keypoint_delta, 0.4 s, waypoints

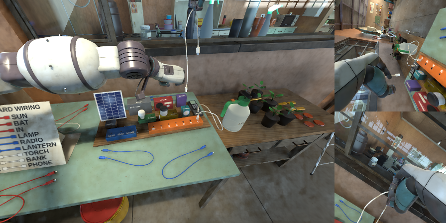R 123 17 703, -6 96 28, -21 -29 93, 0, tips 24 49 134, 28 65 136, 9 56 79. L 24 278 514, 3 69 72, -99 12 -7, 11, tips 21 -36 153, 23 -80 155, 9 -54 93. Base. Camera 574, 0 66 75, 100 0 0

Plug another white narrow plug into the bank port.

R497508520501501498499498506t501506497i501495497m500499500 L568513575479499497477498505t500500500i500500500m500499499 B500500500
